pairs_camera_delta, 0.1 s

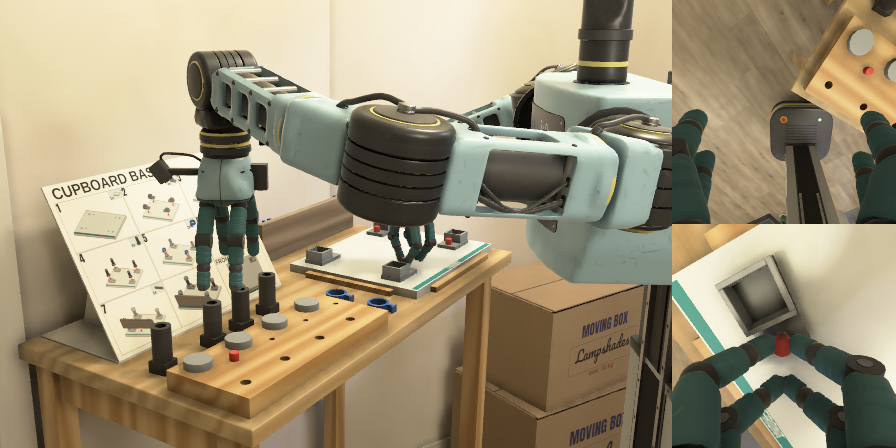R 154 65 1602, -1 96 27, -53 -23 82, 7, tips 19 -13 130, 19 11 130, -19 4 130, -19 -5 130. L -130 46 964, 0 96 27, 5 -27 96, 112, tips 19 66 131, 19 -66 131, -19 -66 131, -19 66 131. Base. Camera 512, 0 -96 -27

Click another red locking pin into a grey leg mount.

R: position x=-1 y=+8 z=+2 grip=-7 thumb thumb_x=+0 thumb_y=+22 thumb_z=-11 index index_x=+1 index_y=-35 index_z=-24 middle middle_x=+0 middle_y=-33 middle_z=-24 ring ring_x=+0 ring_y=+31 ring_z=-23 | L: position x=+0 y=+0 z=+0 | base forward=+0 left=+0 turn_left=+0.0
